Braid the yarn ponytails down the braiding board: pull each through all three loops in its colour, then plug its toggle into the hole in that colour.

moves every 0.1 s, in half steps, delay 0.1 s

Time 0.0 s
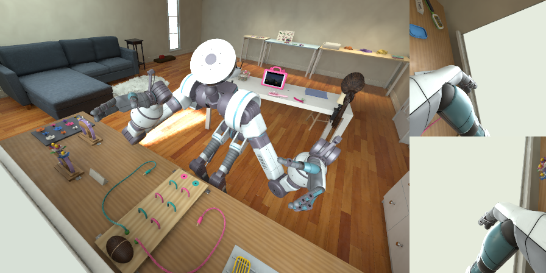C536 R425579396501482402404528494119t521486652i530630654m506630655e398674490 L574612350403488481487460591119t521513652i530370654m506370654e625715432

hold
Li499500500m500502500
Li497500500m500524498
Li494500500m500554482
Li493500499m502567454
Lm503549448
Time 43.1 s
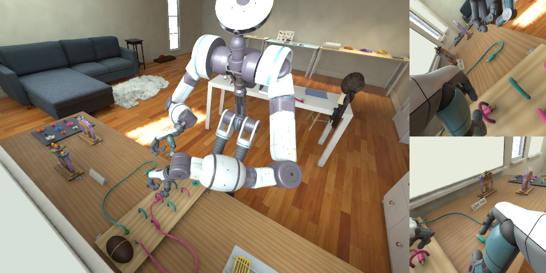C536 R450672439493579439401500511023t524528633i525589635m509554593e449665574 L455684387484596476583500444011t524464632i526420634m509446592e593646389

L509532513473506520500t500499500i500501500e548520522
L507534508477504518500i500499500e540518521
L502534504485502511500t500499500i500499500
L500532500492502505500i500501500
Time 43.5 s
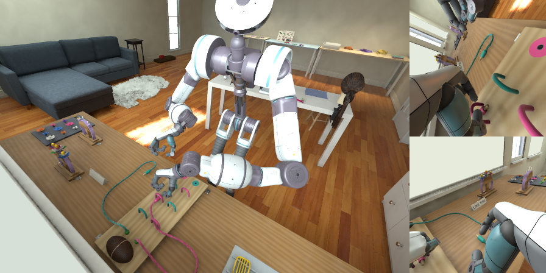C536 R450672439493579439401500511023t524528633i525589635m509554593e449665574 L456689389470586459581500441010t524464633i526421635m509446593e603651394

L498530496t500496500i501504500
L498530496
L498518498t500496500i501504500
Lt500497500i500504501
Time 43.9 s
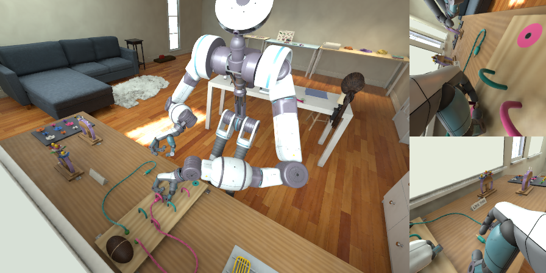C536 R450672439493579439401500511023t524528633i525589635m509554593e449665574 L456696389467584456580500440006t524461633i527423634m509446593e604653396

L502506500500500500500
Lt500497500i500504501
Lt500497500i501504501
Lt500497500i501504500
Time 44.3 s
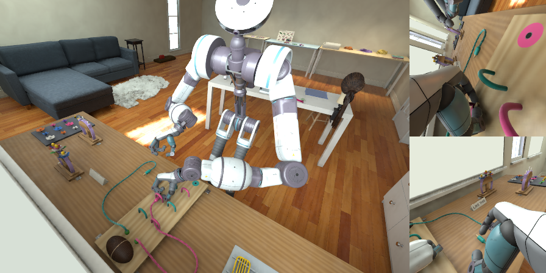C536 R450672439493579439401500511023t524528633i525589635m509554593e449665574 L455696389467584457580501440002t524458633i527426635m509446593e604653396

Lt500496500i501505500
Lt499501500
Lt500500499i500501500
L504508498500500498500t500497498i500503499m500500498
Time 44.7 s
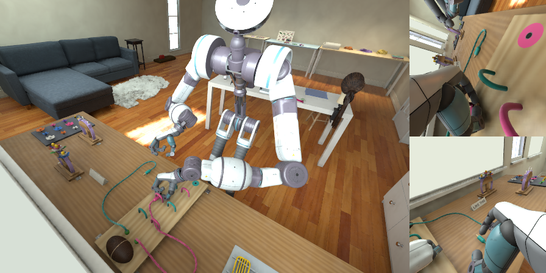C536 R450672439493579439401500511023t524528633i525589635m509554593e449665574 L455696389467584457580501440000t524456634i527429635m509446593e604653396

L508502501508498493500t501493496i501505497m500501496
L513496509517494487500t501492496i501506497
L513492515523494482500t501493497i501507497m500500496
L513488519527496480500t501496499i501504498m500500496
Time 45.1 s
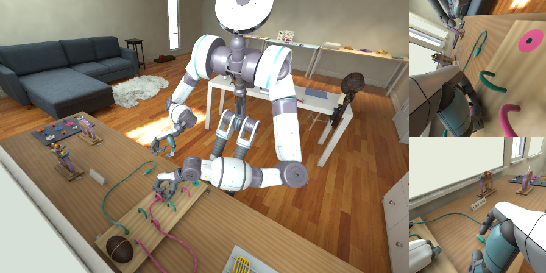C536 R450672439493579439401500511023t524528633i525589635m509554593e449665574 L457696390472588461582501442000t524454632i528430634m509447589e604652395

L516492521529496480500t501497500i501504499m500500496
L518498523530498478500t501496499i501504498m500500496
L518500525530500478500t500497499m500500496
L516500523529500480500t500496498m500500496
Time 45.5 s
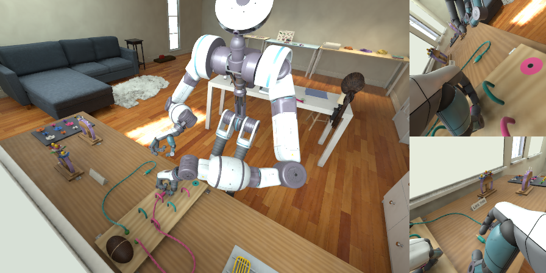C536 R450672439493579439401500511023t524528633i525589635m509554593e449665574 L461695396486597480583500444000t525454633i528431635m509447585e600650393

L516506521527500482500i500505497m500500497
L513512519521500486500i500504498
L507510512511500491500t500499500i500501500m500500501
L502506504t500501500i500499500m500500502
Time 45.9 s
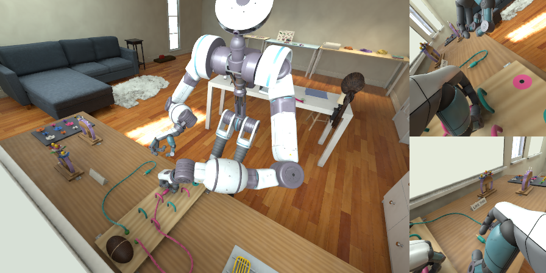C536 R450672439493579439401500511023t524528633i525589635m509554593e449665574 L465696401498600498583500444000t524453632i527431635m509447581e597650392

hold
L500500500t500502500i500498500
L498488498t500502500i500498500
L493476492t500504500i500496500
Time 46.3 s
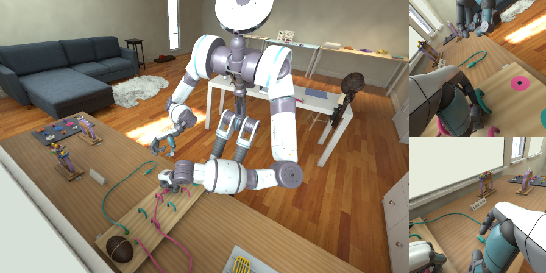C536 R450672439493579439401500511023t524528633i525589635m509554593e449665574 L465697402500600500583500444000t524454632i527430635m509447582e596650392

L487476481t500507500i499493500m500500503
L480486469t500510501i499490500m500500506
L475496464i498491501m500499508
L478502468m500499506
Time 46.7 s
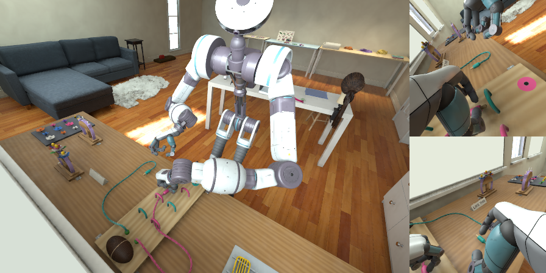C536 R450672439493579439401500511023t524528633i525589635m509554593e449665574 L463692398500600500583500444006t524461632i527423635m509447585e593648390

L486500479m499499504
Lt500501500
Lm500500502
Lm500500501
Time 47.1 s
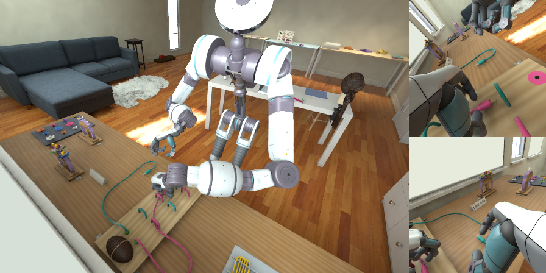C536 R450672439493579439401500511023t524528633i525589635m509554593e449665574 L459692393500600500583500444014t524466633i526417636m508446592e590647389

L500502500500502500500
L500506502500506502500
L500510502498512502500
L500516502498512502500
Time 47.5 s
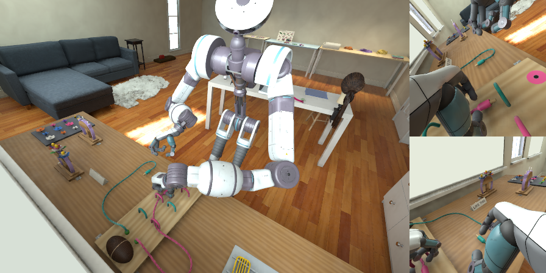C536 R450672439493579439401500511023t524528633i525589635m509554593e449665574 L459693393499600500582501443014t524466633i526417636m508446593e589647389

L498518502498508500500t500498500i500502500
L500520502t500495500i501505500
L500516500500502500500i501505500
L502510500i501506500
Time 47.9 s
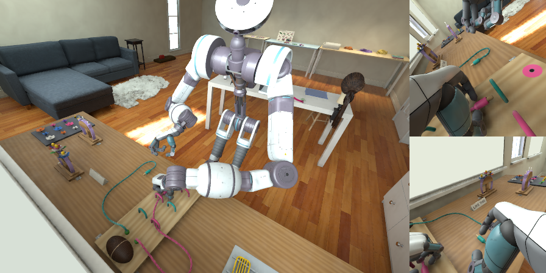C536 R450672439493579439401500511023t524528633i525589635m509554593e449665574 L459696394499600499578500438012t524464633i526419636m508446593e588647390

L502508500i500505500
Lt500499500i500505500
Lt500499500i500504501
Lt500501500i500499501
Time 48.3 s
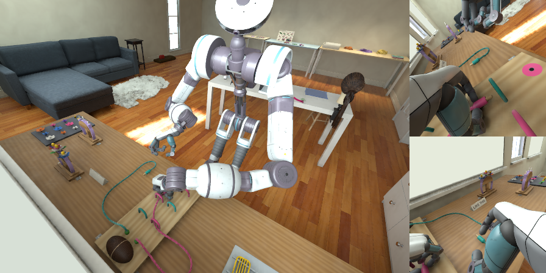C536 R450672439493579439401500511023t524528633i525589635m509554593e449665574 L459697394498600499578501437005t524461633i527426635m508446593e588648390

Lt500500499i500501500
Lt500497498i500502499m500500497
L504504498500498500500t501495498i501504499m500501496
L508496497500492498500
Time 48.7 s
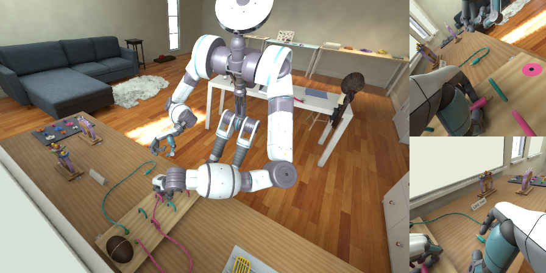C536 R450672439493579439401500511023t524528633i525589635m509554593e449665574 L459697394498600499578501437005t524461633i527427634m508446592e588648390

L516486495502486498500t501495499i501504499m500500496
L527486488502488500500i500505499m500500496
L539492479500494500500m500500496
L550498468t500495498m500500496
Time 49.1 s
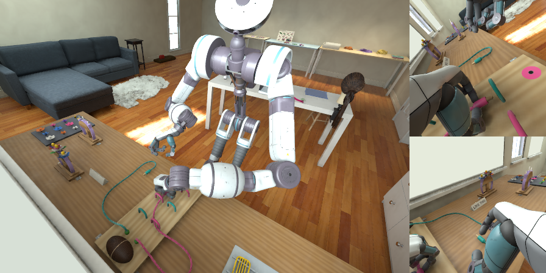C536 R450672439493579439401500511023t524528633i525589635m509554593e449665574 L463695393499600500582501443003t524460633i527427635m508446587e593648390

L557500464i501505498m500500496
L554502470
L541504481m500500497
L528506500
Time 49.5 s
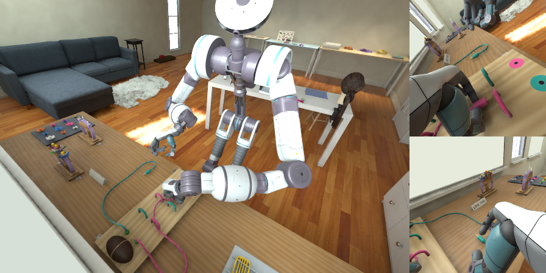C536 R450672439493579439401500511023t524528633i525589635m509554593e449665574 L474695386499600500583500444002t524460633i527428635m508446582e603646389

L523510514m500499498
L520508525
L520502525m500498499
L518500525
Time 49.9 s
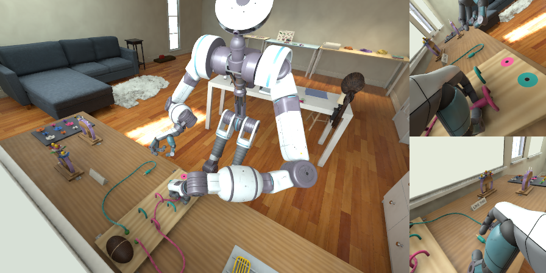C536 R450672439493579439401500511023t524528633i525589635m509554593e449665574 L479697388499600500583500444003t524460633i527428635m508445580e609646390

L516502523502500500500t501496499i501504498
L509504513t500499500i500501500m500501500
L502502504t500501500i500499500
hold
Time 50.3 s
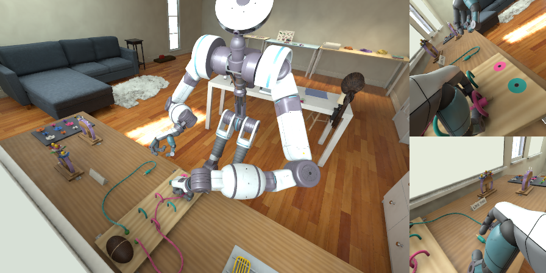C536 R450672439493579439401500511023t524528633i525589635m509554593e449665574 L482697392499600500583501444004t524460633i527427635m508444579e613646391

Lt500501499i500499500
L500490500i500498500
L500474500t500503499i499496500
L500456500498500500500t501506500i499490500m500501504
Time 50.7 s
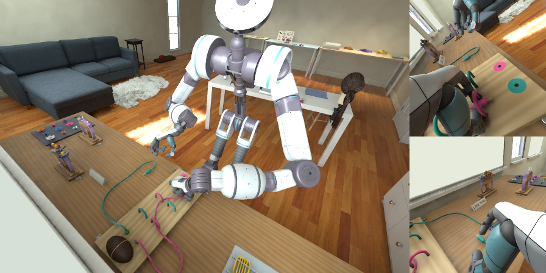C536 R450672439493579439401500511023t524528633i525589635m509554593e449665574 L482696392500600500583501444006t524462633i527426635m508445579e612646391

L500446500496500502500i498489500m500500507
L502452502492500505500t500502501m500500510
L502466504490500507500t500500501i500499500m500500508
L502482504m500500506
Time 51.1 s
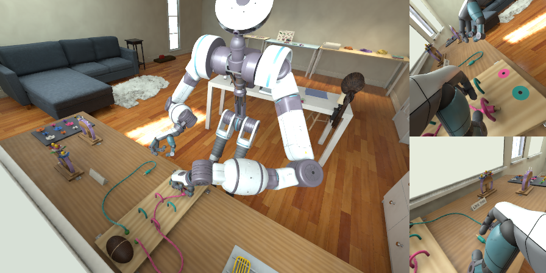C536 R450672439493579439401500511023t524528633i525589635m509554593e449665574 L482686392498600497583500444016t524467633i525415635m508446586e614643388

Lm500500504
L500500498i500501500
hold
hold
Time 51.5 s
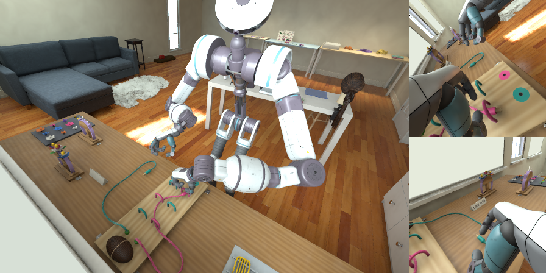C536 R450672439493579439401500511023t524528633i525589635m509554593e449665574 L483684393496600494583500444015t524466633i526417635m508446592e615643388

hold
L511500507490500507500t500498500i500503500
L521500512479500514500t500499499i500502499e549494510
L529500518473500518500t500499500i500501500
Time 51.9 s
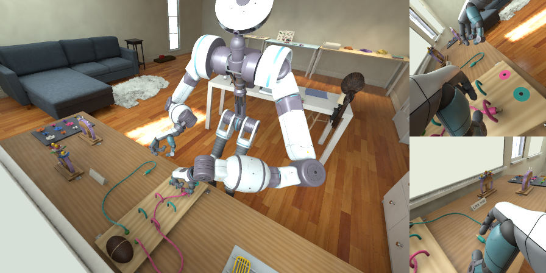C536 R450672439493579439401500511023t524528633i525589635m509554593e449665574 L483684393494599492583500444014t524466633i526417635m508446593e616643389

L530502520471502520500i500501500
L524514520472506522500t500497499i500504499m500500498
L515522517472510522500t500499500i500501500m500499500
L509530513473512520500t500498499i500502499m500500499
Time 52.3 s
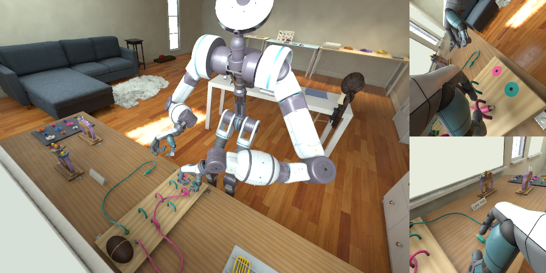C536 R450672439493579439401500511023t524528633i525589635m509554593e449665574 L488685396480594472582500442011t524464633i526420635m508446592e630642393

L507532510477512516500t500500501i500499501m500500501
L502534504487508511500
L500532498i500501501m500500501
L498532496498500502500t500497500i500505500
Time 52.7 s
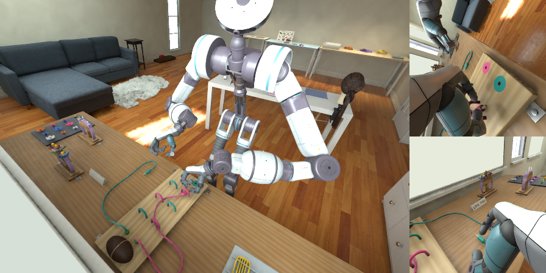C536 R450672439493579439401500511023t524528633i525589635m509554593e449665574 L489691397467585460577500436010t524463633i526420635m508446592e637644398

L498528496t500495500
L498518498i501505500
Lt500497500i501505501
Lt500498500
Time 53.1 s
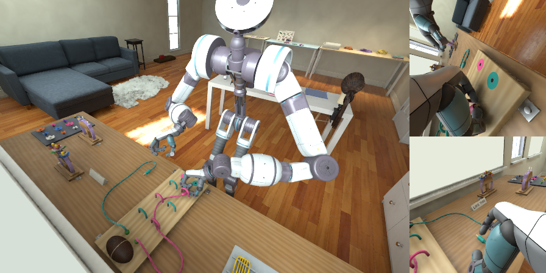C536 R450672439493579439401500511023t524528633i525589635m509554593e449665574 L488696397466584459577500436004t524459633i527425635m508446593e637645400

Lt500497500i500504501
Lt500500499i500501499
Lt500497498i500504498m500500498
Lt501494496i501507496m500501496
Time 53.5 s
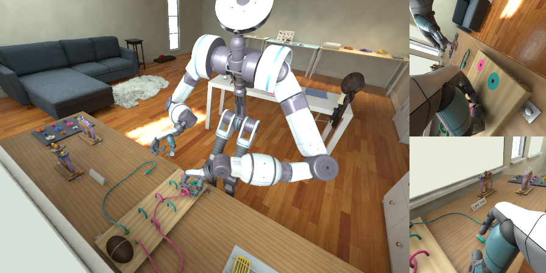C536 R450672439493579439401500511023t524528633i525589635m509554593e449665574 L488696397465584459577500436002t524458634i527427636m508446593e637645400

Lt501493496i501508497
Lt501492496m500500496
L504506500502500498500m500500496
L504502506508494493500m500500496
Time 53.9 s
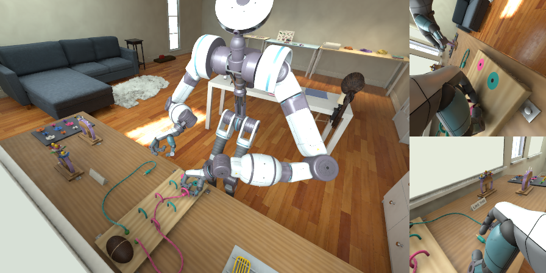C536 R450672439493579439401500511023t524528633i525589635m509554593e449665574 L488696397466584459577500436002t524458633i527427634m509446589e637645400

L507496512513490487500m500500496
L510488521519488483500t501496499i501504499m500500496
L512486527525488480500t500497500m500500496
L517492535529490480500t500500501i500501500m500500496
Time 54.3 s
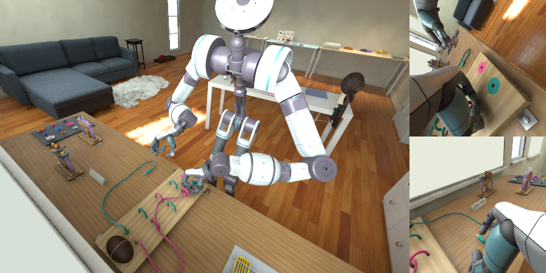C536 R450672439493579439401500511023t524528633i525589635m509554593e449665574 L490695400475590465581500441000t524455631i528431633m509446583e635646399

L521498541531496480500t500499500m500499497
L525502544531500480500
L523502542529500480500t501498499m500498499
L519506533525500482500t501497499i501503499
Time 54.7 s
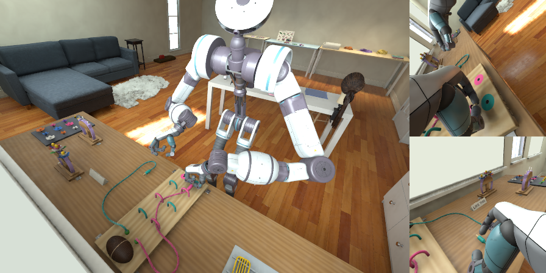C536 R450672439493579439401500511023t524528633i525589635m509554593e449665574 L495695409490598485583500444000t524455632i527431634m509445579e632646398

L514510523521500484500
L509510513513500491500t500499500i500501500m500501500
L502506506t500501500i500499500
hold
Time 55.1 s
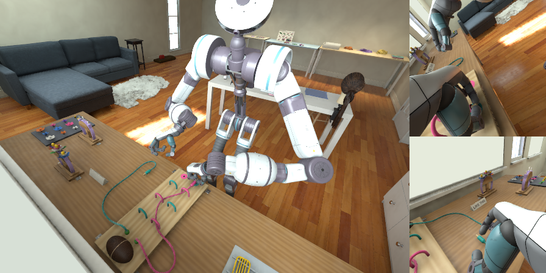C536 R450672439493579439401500511023t524528633i525589635m509554593e449665574 L499696415500600500583500444000t524455632i528431634m509444579e630646397

L500500500t500502500i500499500
L500486496i500498500
L495474492502500498500t500504500i499496500
L491478487512500493500t500507500i499492500m500501504
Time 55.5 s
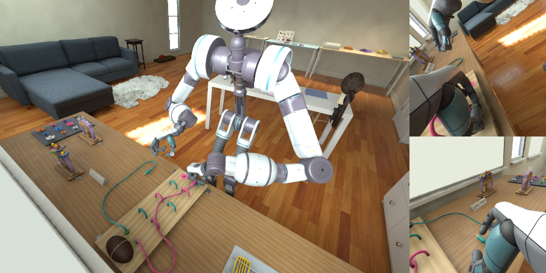C536 R450672439493579439401500511023t524528633i525589635m509554593e449665574 L499696415500600500583500444000t524457633i528429635m509445579e630646397

L487488483521500486500t500509501i498490500m500500507
L484496477527500482500t500506501m500499509
L484500475529500480500m500500508
L484502477527500482500t500501500i500498501m500500507
